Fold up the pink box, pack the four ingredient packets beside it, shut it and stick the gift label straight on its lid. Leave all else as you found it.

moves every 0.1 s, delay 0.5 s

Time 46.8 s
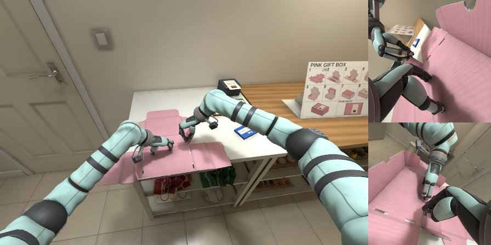C542 R502621353502599486402505520000t512537603i519543606m503543605e579575310 L476634349496598517407503463063t511500604i517426606m503424605e416604276 E492538

R499510499496503499500
R500508501496500499500 L499498497
L499477492
L496458485504500498500m500499500
L488455476510499497500t500501500
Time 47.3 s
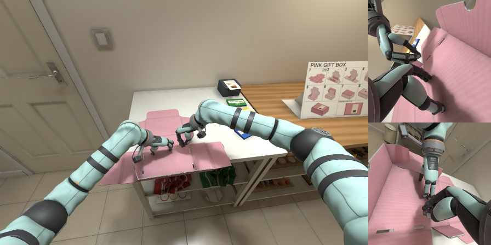C542 R499625350503598481412511545000t512537603i519543605m503542605e580575310 L476634349496598517407503463063t511500604i517425606m503424605e416604276 E492538

L479460471514498497500t500501500
L473467470516497497500e471511467
Rt500501500i499498500 L467477472517497497500t501500500e473515458
L461488475517497497500t500499500e474515449
Rm500500499 L457495476517498497500e476513441
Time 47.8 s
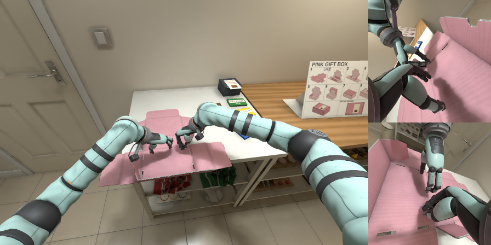C543 R499628348504597477412514546000t512537603i519543605m503542605e579575308 L474623344498598521407506463062t513498604i517423606m503423605e408602271 E492538

Rt501502499 L455499476517498497500e480511435
L458503476518497497500m500501500
L462508475518497497500
L470515473518497497500
L480523471518497497500
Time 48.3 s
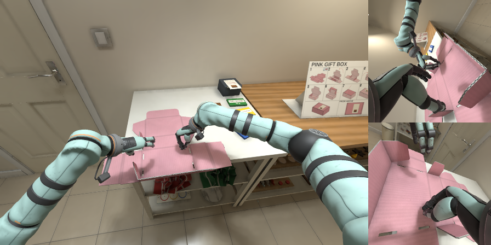C543 R499627349504597477412514546000t512537603i519543606m503542605e579575309 L457610331502586550411524462063t513498604i517423606m503423605e393609247 E492538

L490526471517497497500i501501499e509498442
L496526473515497498500e504492457
L498527475512497498500e510497465
L499531474512497498500
L500535470515497498500
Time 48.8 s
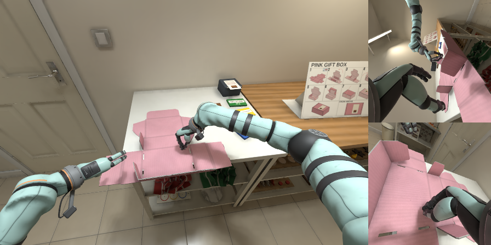C543 R499627349504597477412514546000t512537603i518543606m503542604e579576309 L437615319504565576414541469062t512498604i517423606m503424605e390612210 E492538

L501526474515497498500
R501499499 L502511487
hold
hold
hold
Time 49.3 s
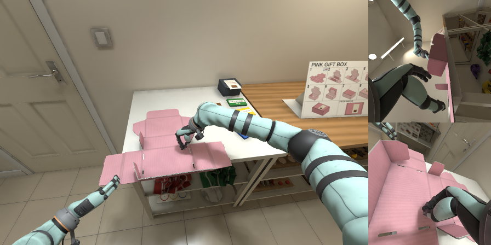C543 R499627349504597477412514546000t512537603i518543606m503542604e580575309 L435630304502544590418553477061t512498604i518424605m503424605e413617186 E492538

hold
hold
R502498497
L500499499
hold
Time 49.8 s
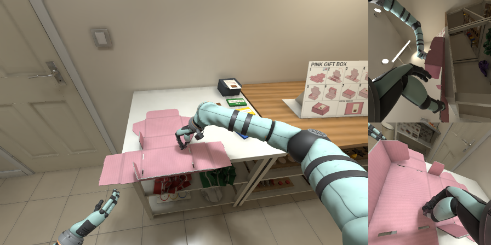C543 R499627349504597477412514546000t512537603i518543606m503542604e579576309 L435635300501534594419556480061t512498604i518424605m503424605e422619184 E492538

hold
R501499500497500499500t500501500
R501499500495500499500
R500498500496500499500
hold
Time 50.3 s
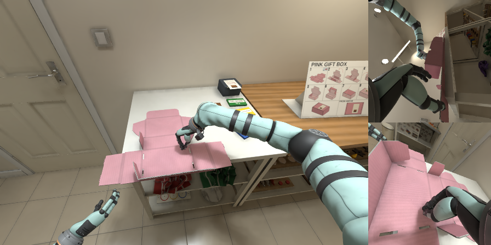C543 R499627349504597477412514546000t512537603i518543606m503542604e579575309 L435635300501534594419556480061t512498604i518424605m503424605e422619184 E492538

hold
hold
R501491498i500499499 L500486511493503503500
R500484499t500498500i500502500m500502500 L500474522485505505500
R499484500t500491501i501510501m500508501 L499471523484505505500e402460542
